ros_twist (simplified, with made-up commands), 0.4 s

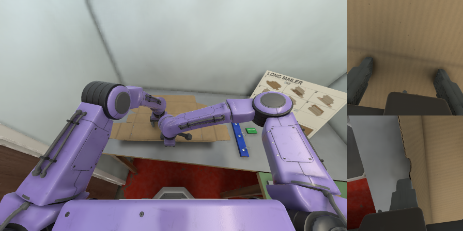R 393 15 83, 10 0 -99, 99 -2 10, 0. L 551 85 14, 0 0 -100, -3 -100 0, 94. Base. Head 0 53. Camera 121 -1 686, 61 0 -79, 0 -100 0

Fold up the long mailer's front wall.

right_twist: {linear: {x: -0.079, y: -0.012, z: -0.009}, angular: {x: 0.00, y: -0.06, z: 0.00}}
right_gripper: {position: 0.000}
left_twist: {linear: {x: 0.000, y: 0.000, z: 0.000}, angular: {x: 0.00, y: 0.00, z: 0.00}}
left_gripper: {position: 0.094}
cmd_vel: {linear: {x: 0.000, y: 0.000}, angular: {z: 0.000}}
head: {pan: 0.00, tilt: 0.00}
